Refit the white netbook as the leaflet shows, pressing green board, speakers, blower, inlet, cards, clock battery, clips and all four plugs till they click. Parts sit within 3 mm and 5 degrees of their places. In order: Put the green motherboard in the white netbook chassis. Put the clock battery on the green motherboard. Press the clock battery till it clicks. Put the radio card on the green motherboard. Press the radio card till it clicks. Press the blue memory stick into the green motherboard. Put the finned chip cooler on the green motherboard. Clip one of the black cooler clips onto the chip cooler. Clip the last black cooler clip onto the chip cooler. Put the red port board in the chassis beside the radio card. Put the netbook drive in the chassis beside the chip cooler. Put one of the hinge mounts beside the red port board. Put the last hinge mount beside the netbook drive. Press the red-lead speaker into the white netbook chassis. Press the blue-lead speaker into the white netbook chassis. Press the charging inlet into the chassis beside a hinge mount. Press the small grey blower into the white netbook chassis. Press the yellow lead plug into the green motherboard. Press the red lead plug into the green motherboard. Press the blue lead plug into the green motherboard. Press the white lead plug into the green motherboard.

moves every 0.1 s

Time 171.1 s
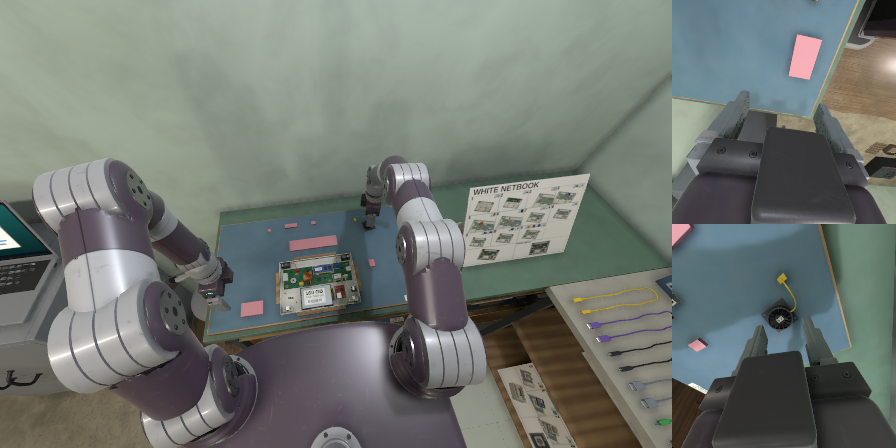C554 R532698399500600500507500600052e535596346 L418682318500600499516499401094e426558301

R503500498500459500500
R502501498500471500500
R502502498500481500500
R501502498500491500500
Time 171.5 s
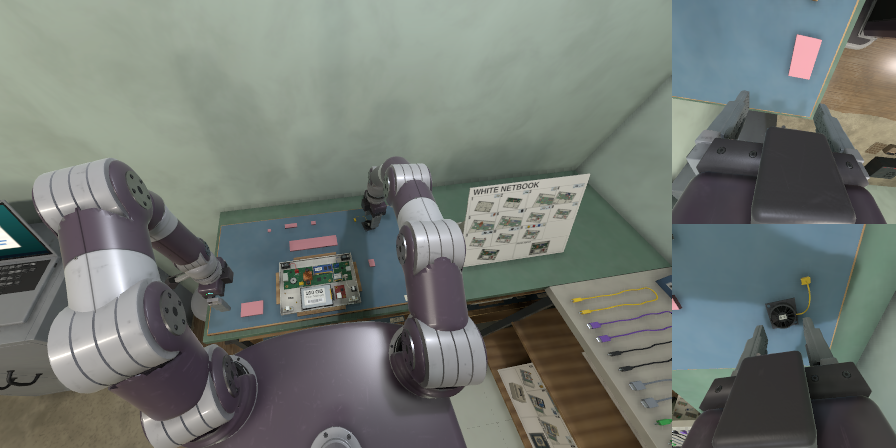C554 R533699399500600500467500595052e536596346 L418682318500600499516499401094e426558301

R500500499500497500500
hold
hold
hold
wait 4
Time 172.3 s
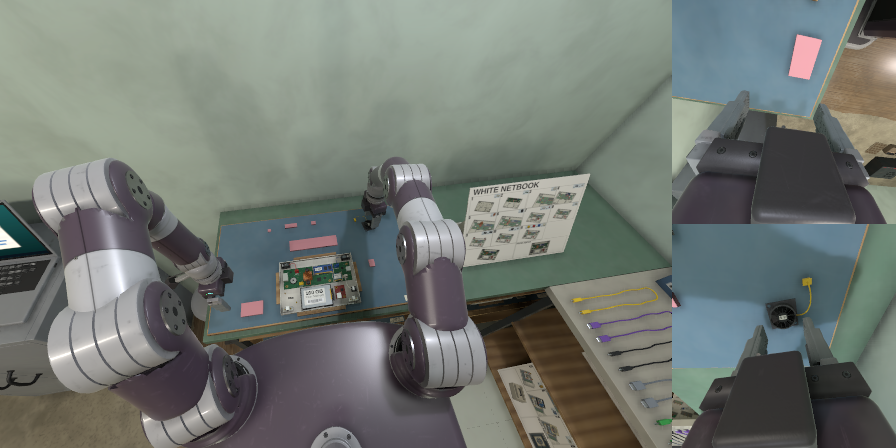C554 R532699399500600500467500594052e536597346 L418682318500600499516499401094e426558301

R500498499500506500500
R500497499500513500500
R499496500500523500500
R498496500500533500500
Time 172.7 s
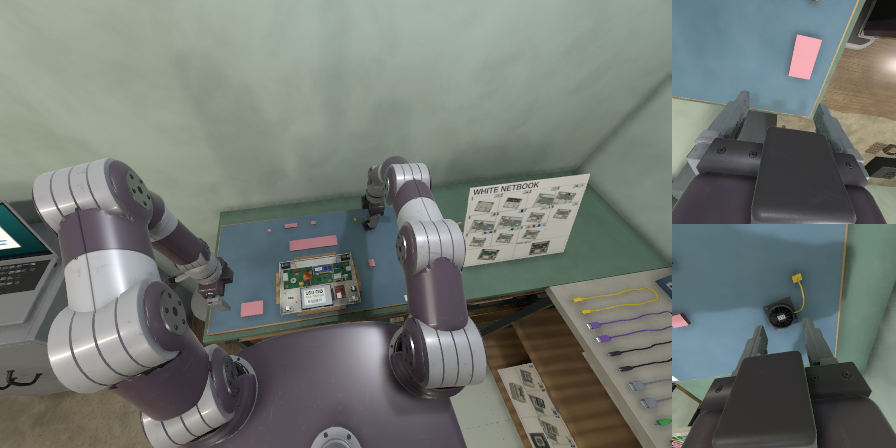C554 R532698399500600500492500600052e536596346 L418682318500600499516499401094e426558301

R497497500500542500500
R497499500500548500500
R497499501500550500500
R497499501500550500500
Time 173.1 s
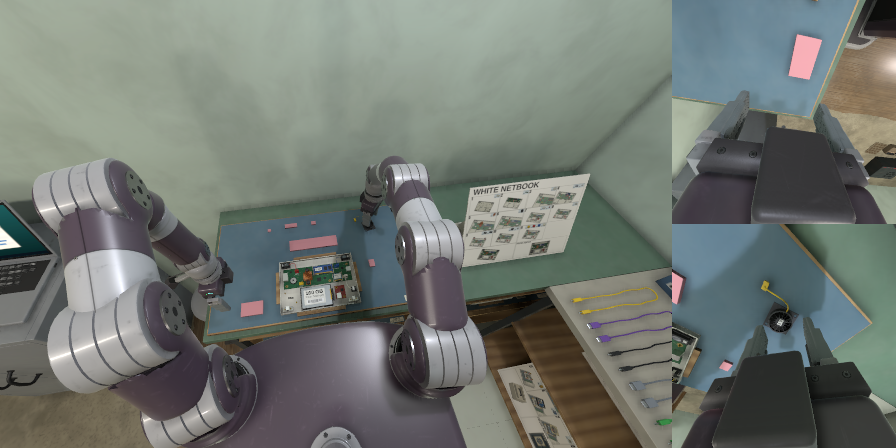C554 R531697400500600500560500580052e535596346 L418682318500600499516499401094e426558301

R498500500500546500500
R498501500500541500500
R498501500500530500500
R499502499500519500500
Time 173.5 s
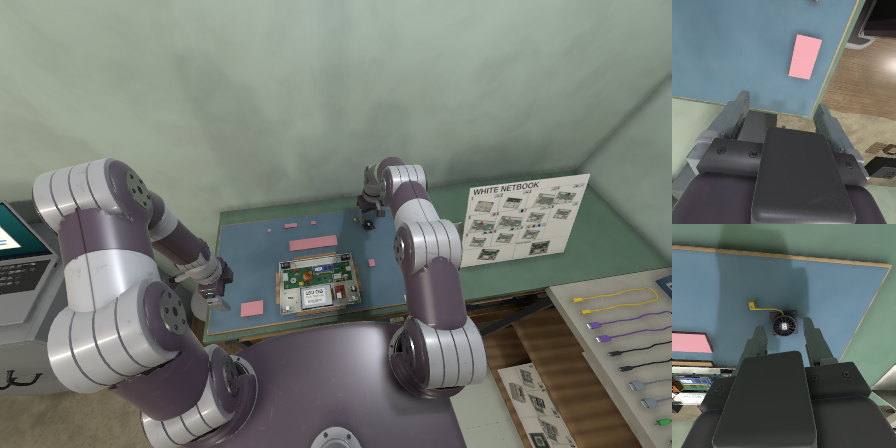C554 R530698401501600500593500538052e534598346 L418682318500600499516499401094e426558301

R500502499500509500500
hold
hold
hold
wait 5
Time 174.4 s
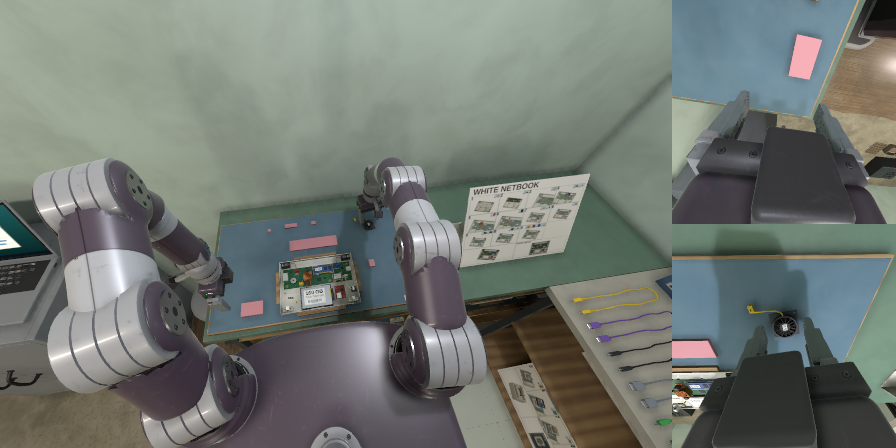C554 R530699401501600500594500533052e534598347 L418682318500600499516499401094e426558301

R500503498
R501507498501501500500
R501509499
R500510499
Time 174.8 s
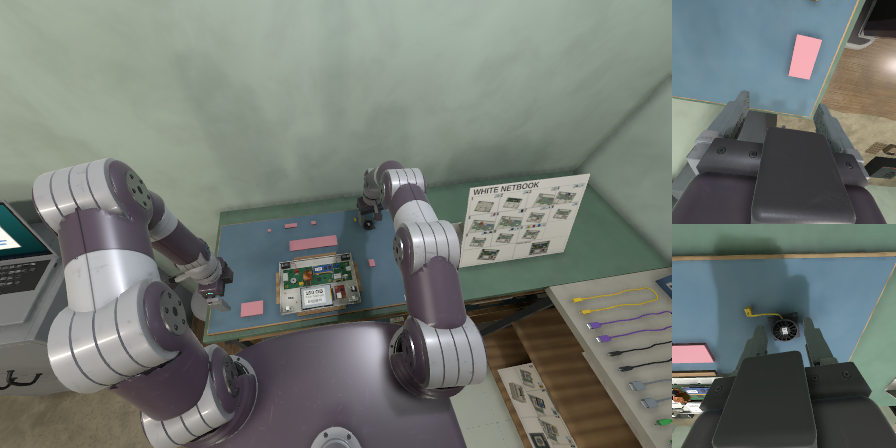C554 R530702400501600500595499533052e534600347 L418682318500600499516499401094e426558301

R500509499
R500506499
hold
hold
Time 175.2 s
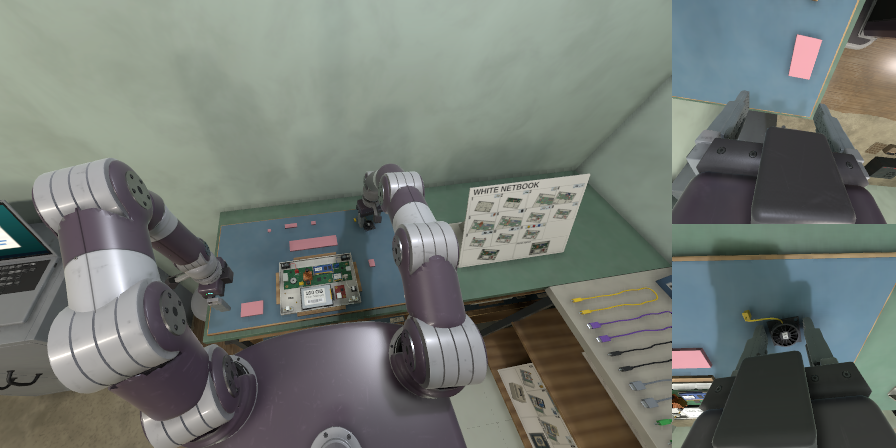C554 R530705400501600500595499533052e534603347 L418682318500600499516499401094e426558301

hold
R501500499500500500474
hold
hold
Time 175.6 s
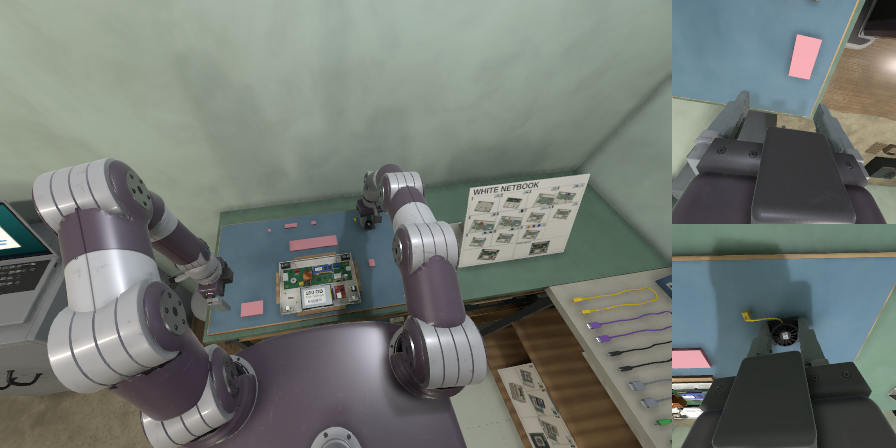C554 R530705400500600500595499533039e534603347 L418682318500600499516499401094e426558301

hold
hold
hold
R500495499
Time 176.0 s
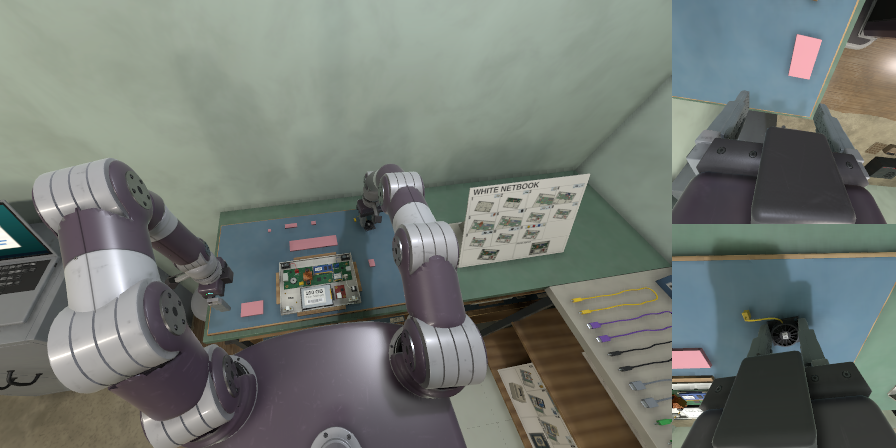C554 R530705400501600500595499533039e534603347 L418682318500600499516499401094e426558301

R500488499
R500478498
R498469497500501501500
R491468490499506500500
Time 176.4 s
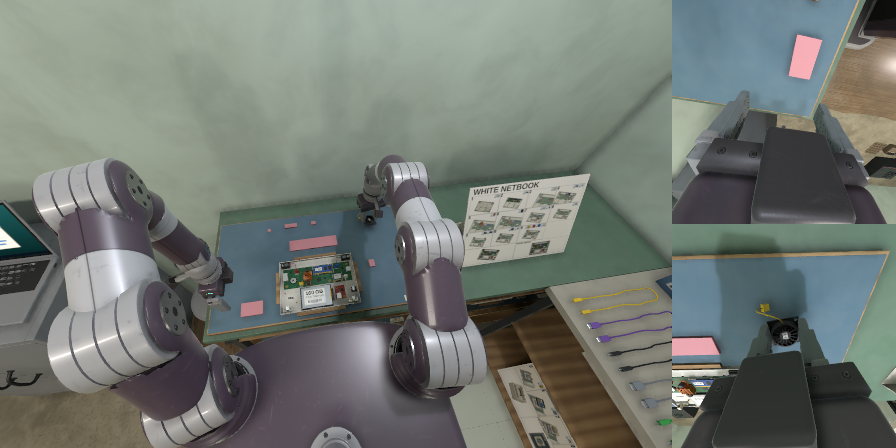C554 R529695399500600501595500531039e534595346 L418682318500600499516499401094e426558301

R483471481499513500500e489466493 Le500501500
R472480469500521500500e493481496 Le499499504
R462489460500528500500 L500499499
R455496453500532500500
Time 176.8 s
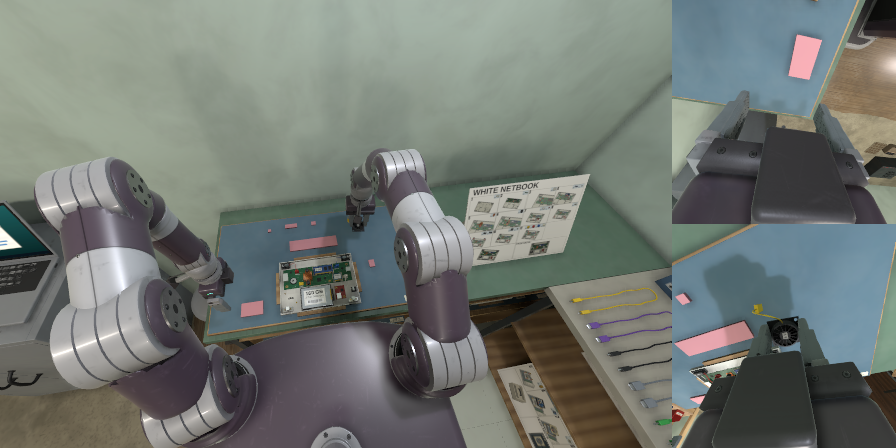C554 R516688385501600501600499497039e527582339 L418683318500600499516499401094e425558302

R453498450499535501500
R453499448499536501500
R452499448499536501500
R452499448499535501500
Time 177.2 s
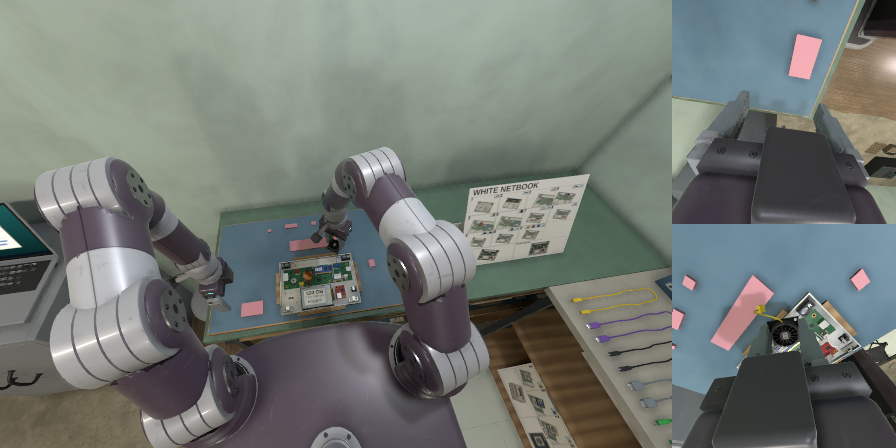C554 R496688364501600501585500447039e514575329 L418683318500600499516499401094e426558302

R452500449499535501500
R452500448499536501500
R453499448500536501500
R456499452500533501500
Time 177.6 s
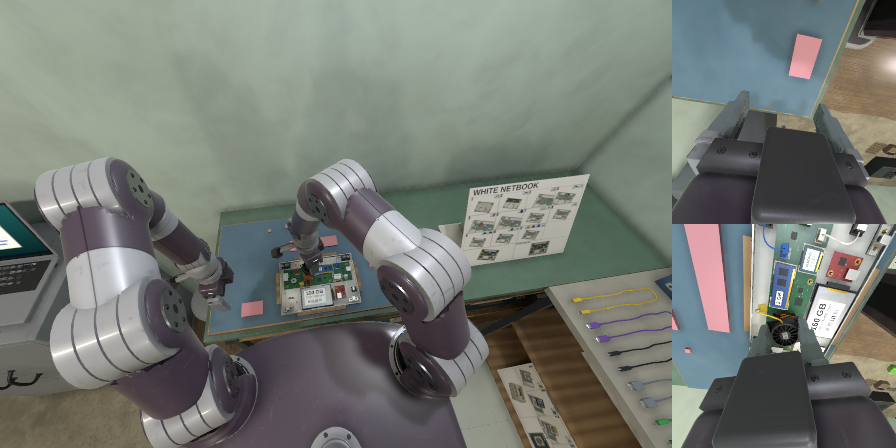C554 R476688342501600501546500411039e501571317 L418683319500600499516499401094e426558302

R460500456499530501500
R469504466499523501500
R480508478499516502500
R490513488500509502500
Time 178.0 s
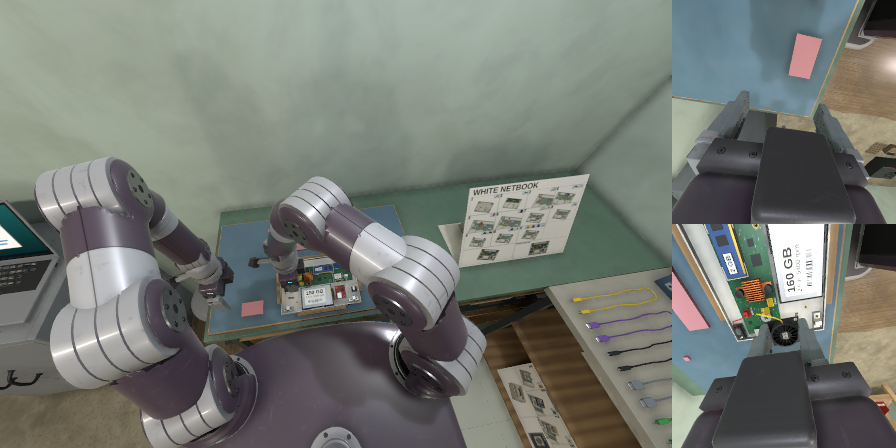C554 R464691330500600500517500401039e492573309 L418683319500600499516499401094e426558303

R497515496500503501500
R500511499
R500506499
hold
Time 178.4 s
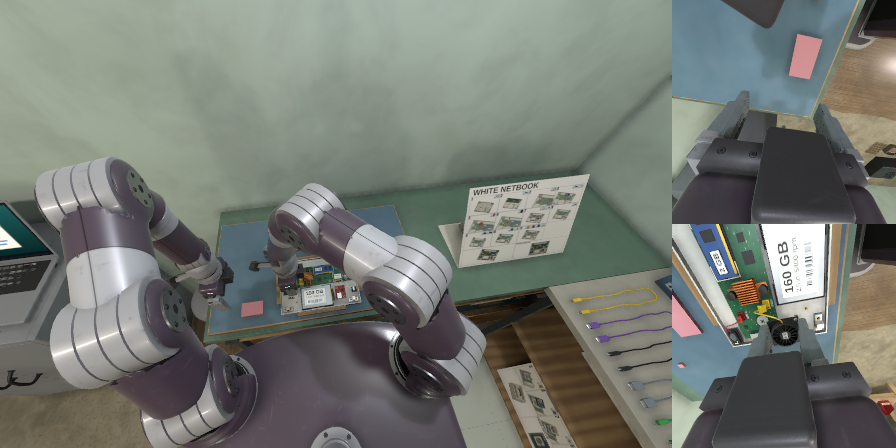C554 R464695329500600500516500401039e490577309 L418683319500600499516499401094e426558302

hold
hold
hold
hold
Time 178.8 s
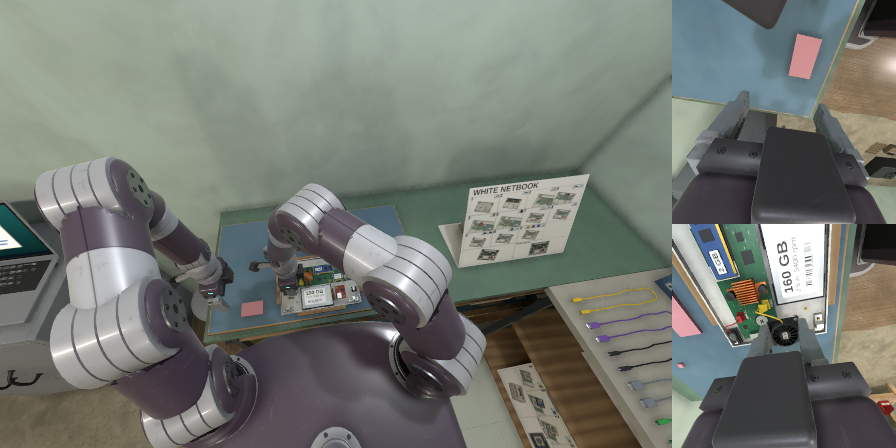C554 R463695329500600500516500401039e490577309 L418683319500600499516499401094e426558302

hold
hold
hold
R501500499
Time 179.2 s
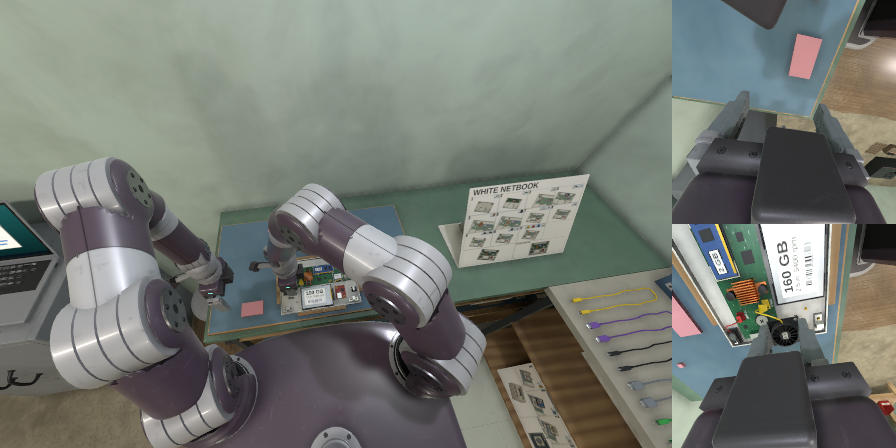C554 R463695329500600500516500401039e490577309 L418683319500600499516499401094e426558302

R501501499
R501502499
R501504499
R501505498
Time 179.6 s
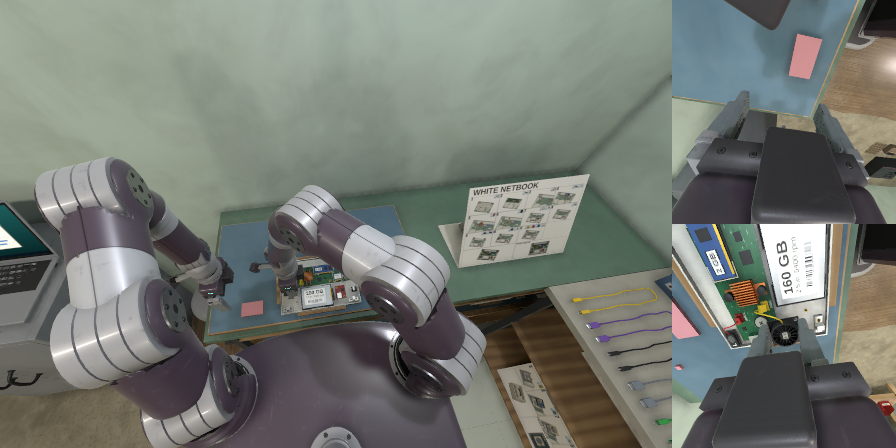C554 R464697329500600500516500401039e489578309 L418683319500600499516499401094e426558302

R501505496
R501505495
R501505493
R501506492
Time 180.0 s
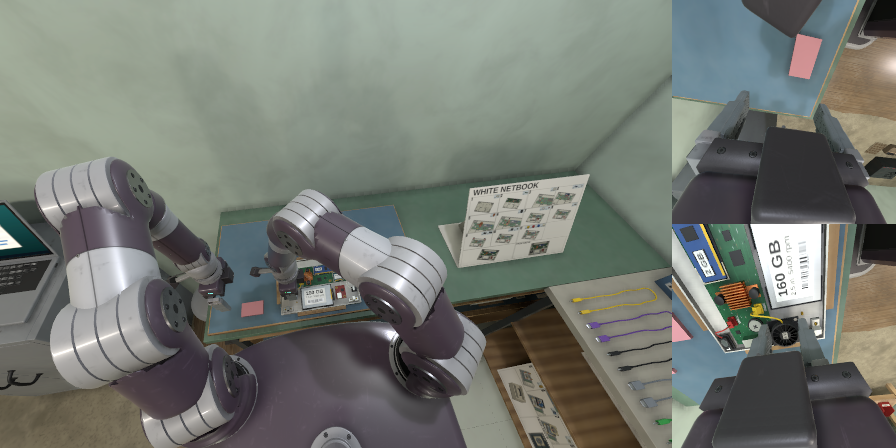C554 R464700327500600500516500401039e488580309 L418683319500600499516499401094e426558302

R500506492
R500505493
R501503495
R501502497
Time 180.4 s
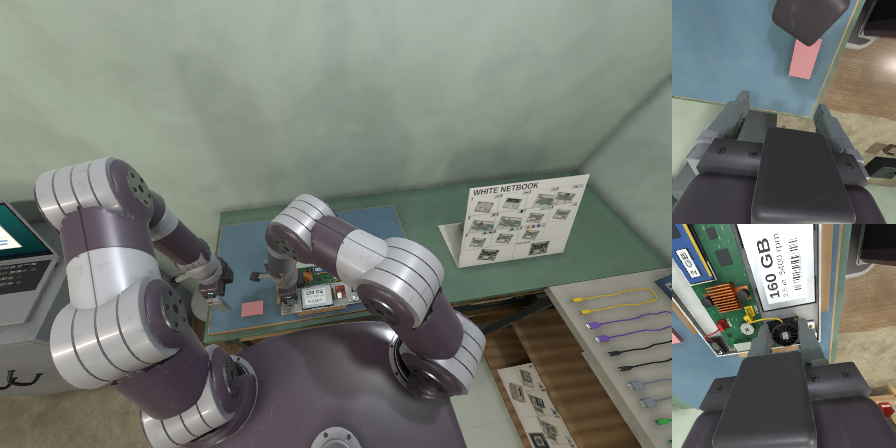C554 R463702324500600500516500401039e487582308 L418683319500600499516499401094e426558302

R501502498
R501503499
R501503500
R501502500
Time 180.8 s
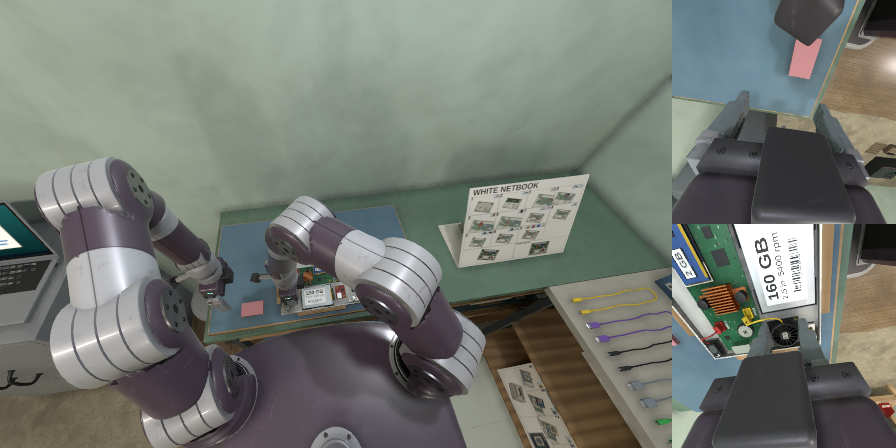C554 R463703324500600500516500401039e487583308 L418683319500600499516499401094e426558302

hold
R501501499
hold
hold
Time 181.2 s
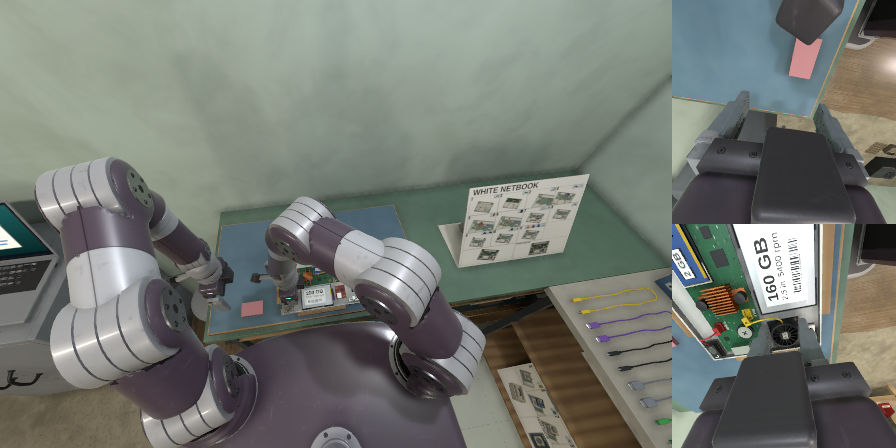C554 R463704324500600500516500401039e486583308 L418683319500600499516499401094e426558302

hold
hold
R501500500
R501502500
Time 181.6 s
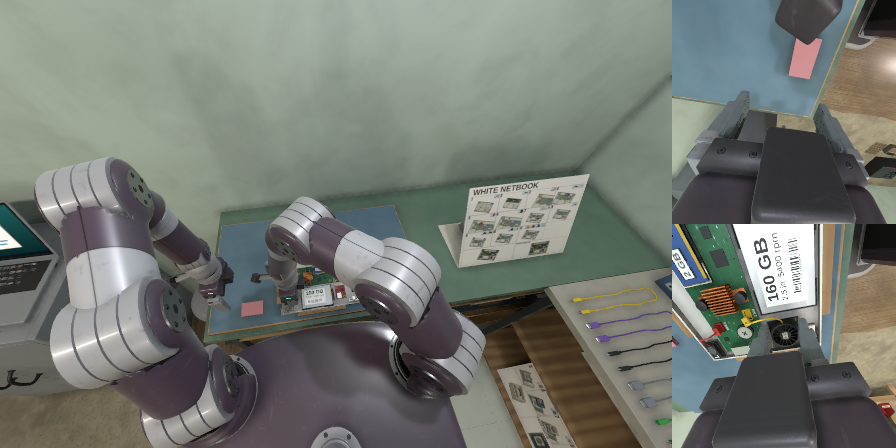C554 R463704324500600500516500401039e486583308 L418683319500600499516499401094e426558302

R501504499
R501506499
R501507499
R501508499
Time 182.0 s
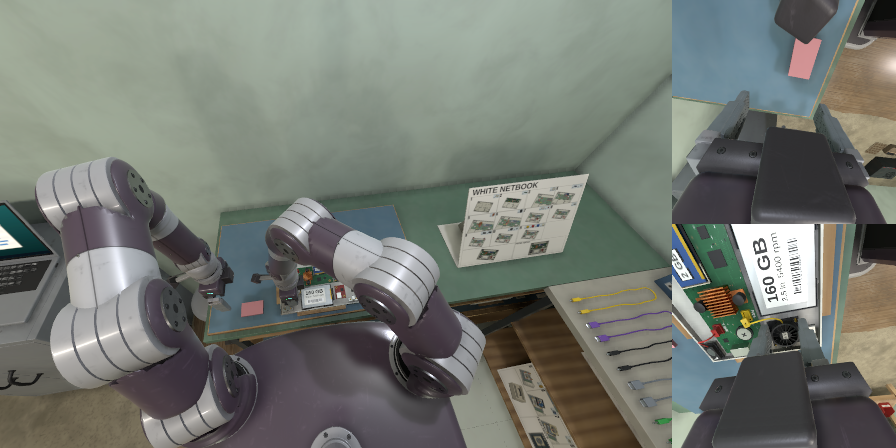C554 R463705325499600500516500401039e486584309 L418683319500600499516499401094e425558303

R501508500500500500500
hold
hold
hold
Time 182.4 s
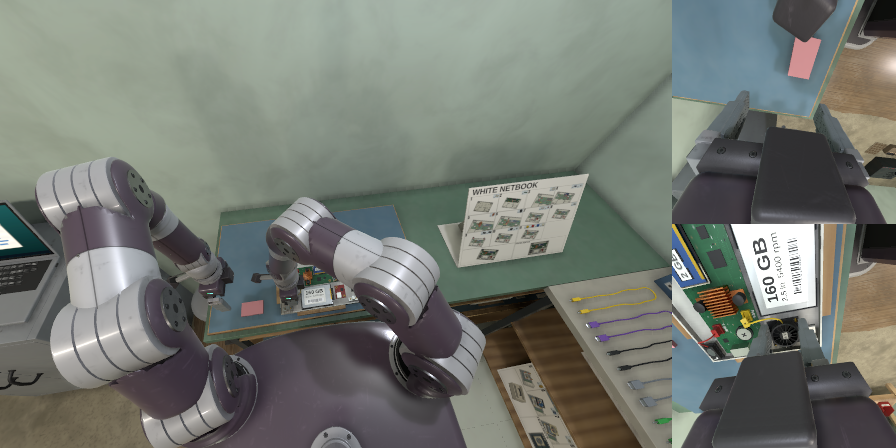C554 R463705325499600500516500401039e486584309 L418683319500600499516499401094e425558303

R501504500
R501501500
R501500500
R501500499500500500510
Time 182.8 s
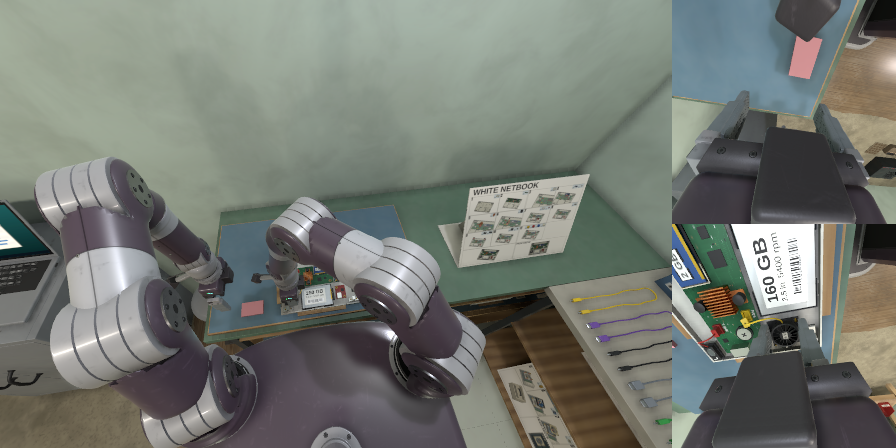C554 R463705324499600500516500401039e487584309 L418683319500600499516499401094e426558303

R501500499500500500504
R501500499
hold
hold
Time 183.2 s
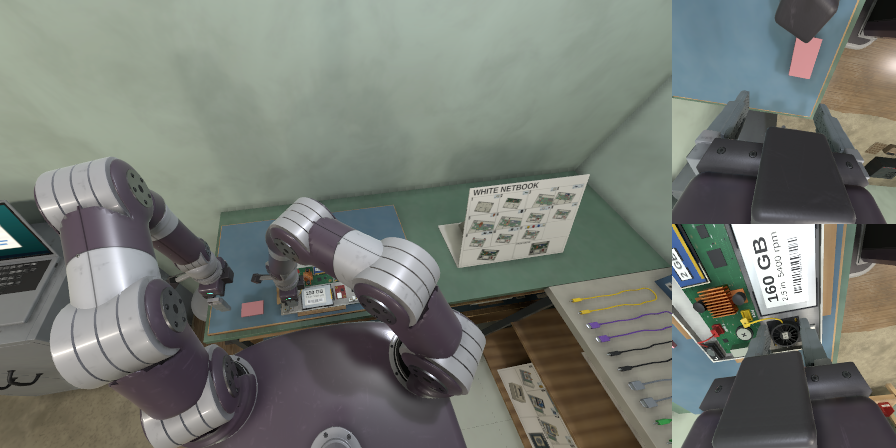C554 R463705324499600500516500401043e486584308 L418683319500600499516499401094e426558302

hold
R501495499
R501489500
R501482500
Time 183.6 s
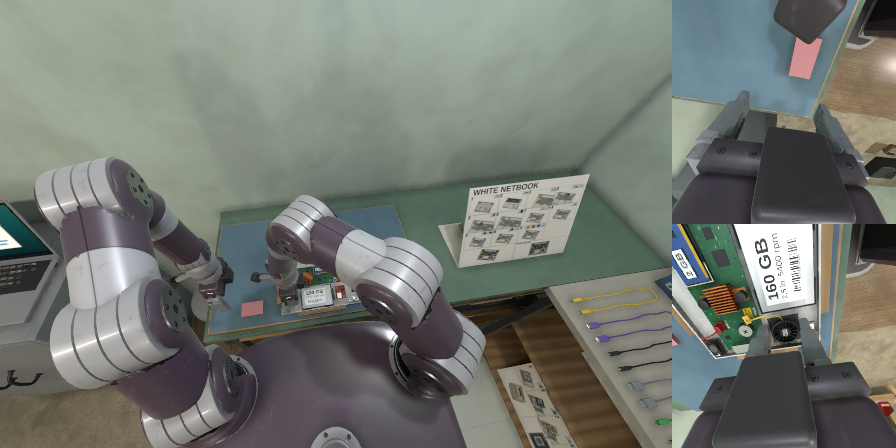C554 R463702324499600500516500401043e487582308 L418683319500600499516499401094e426558302

R501479500500498500500
R502484501500490500500
R504491503500482500487
R505496505500470500500
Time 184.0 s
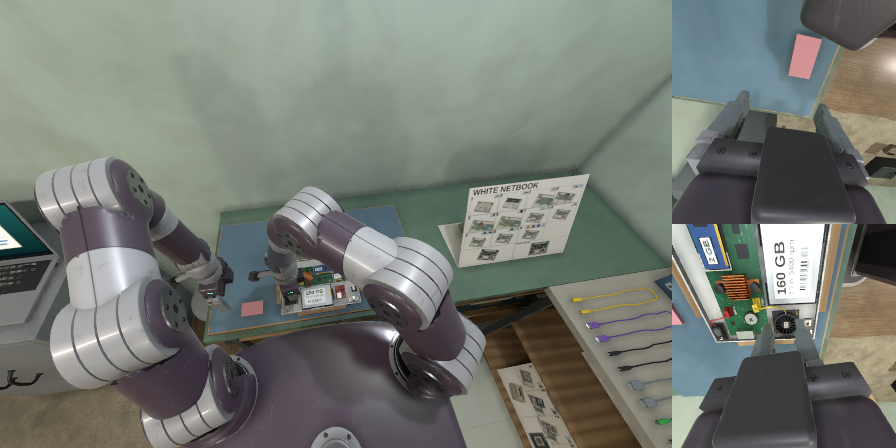C554 R464696326499600500535500406030e489577308 L418683319500600499516499401094e426558302

R506499507500460500500
R508499509501454500500
R508499509501451500500
R508499509500450499500
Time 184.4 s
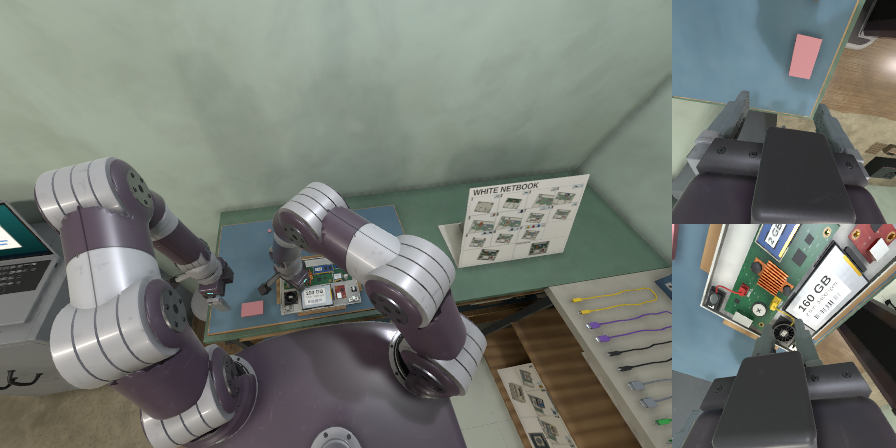C554 R467696329500600500588500452030e491577310 L418683319500600499516499401094e426558302

R508500509500450499500
R507501508500457500500
R506502506501466500500
R504503504501477500500
